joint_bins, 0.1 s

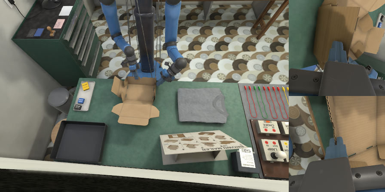R joints -32 -13 127 -4 -84 -61, 403 -34 57, 46 20 -86, 88 -2 47, 3. L joints 11 5 116 45 -102 13, 499 143 132, 30 -64 -70, -1 -74 67, 0. Torso joints 653. Base. Camera 1070 142 1088, -44 -9 -90, -8 100 -6

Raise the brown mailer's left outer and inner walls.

134 137 124 136 112 124 0 131 133 132 124 118 127 0 128 128 128 128
